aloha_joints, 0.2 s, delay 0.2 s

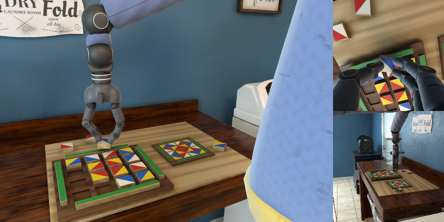R joints 96 19 -116 93 -66 3 -70, 778 -27 992, 0 0 -100, -59 -81 0, 19, tips 0 -22 177, 15 19 178, -15 19 178. Torso joints 885. Base. Camera 76 325 1310, 72 -63 -29, -66 -75 1
[1.667, 0.327, -2.021, 1.629, -1.145, 0.059, -1.214, 0.12, 0.000, -0.022, 0.177, 0.015, 0.019, 0.178, -0.015, 0.019, 0.178, 0.885, 0.000, 0.000, 0.000]

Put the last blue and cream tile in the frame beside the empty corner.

[1.600, 0.276, -1.923, 1.684, -1.224, -0.011, -0.600, 0.02, 0.000, -0.011, 0.173, 0.015, 0.012, 0.176, -0.015, 0.012, 0.176, 0.889, 0.000, 0.000, 0.000]
